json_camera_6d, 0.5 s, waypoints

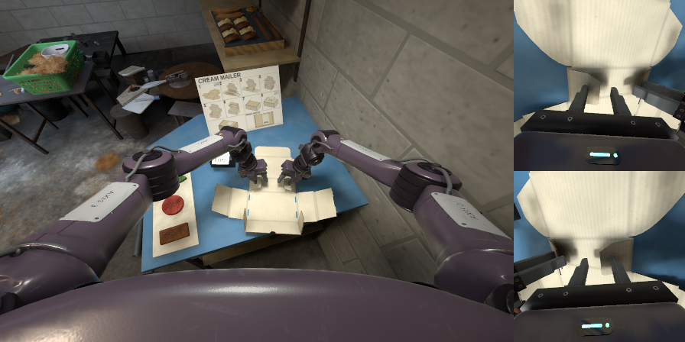R 124 46 836, -35 51 79, 93 23 27, 42. L 16 41 840, 35 53 77, 93 -16 -32, 42. Base. Head 0 56. Camera 764, 0 -56 -83
{"right": {"position": [0.124, 0.046, 0.836], "rotation": [0.049, -0.831, 0.554, 0.935, 0.234, 0.267], "gripper": 0.042}, "left": {"position": [0.016, 0.041, 0.840], "rotation": [0.053, -0.832, 0.553, 0.933, -0.156, -0.323], "gripper": 0.042}, "base": [0.000, 0.000, 0.000], "head": [0.001, 0.976]}

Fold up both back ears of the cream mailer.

{"right": {"position": [0.167, 0.046, 0.827], "rotation": [0.050, -0.814, 0.579, 0.997, 0.079, 0.025], "gripper": 0.042}, "left": {"position": [-0.028, 0.038, 0.833], "rotation": [0.051, -0.816, 0.576, 0.996, 0.002, -0.085], "gripper": 0.042}, "base": [0.000, 0.000, 0.000], "head": [-0.001, 0.976]}
